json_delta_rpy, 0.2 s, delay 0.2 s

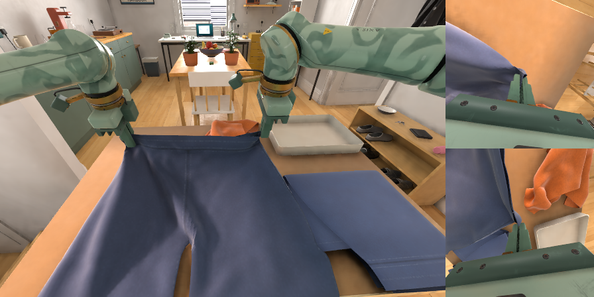R 627 -131 142, 16 0 -99, 99 0 16, 2. L 628 222 123, 18 0 -98, 98 0 18, 3. Base. Head -3 38. Camera 241 -4 398, 78 -3 -62, -4 -100 0

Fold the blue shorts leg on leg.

{"right": {"position": {"x": 1.0, "y": -0.1, "z": -0.5}, "grip": 0.03}, "left": {"position": {"x": 0.5, "y": 0.2, "z": -0.3}, "rotation": {"roll": 0.0, "pitch": 0.2, "yaw": 0.0}, "grip": 0.01}}
